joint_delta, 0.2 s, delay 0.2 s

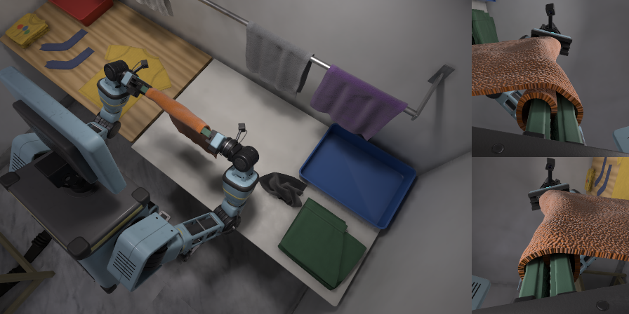R joints 62 18 -2 110 106 -83 -140, 457 -113 427, -1 100 0, 33 0 -94, 3. L joints 62 18 -5 112 104 -78 -139, 458 91 428, 2 -100 0, -33 -1 94, 3. Torso joints 447. Base. Camera 220 -510 1267, 25 25 -94, 61 -79 -5

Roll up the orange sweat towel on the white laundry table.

R501499499501499501501502 L499501502500502499500502 B506472501
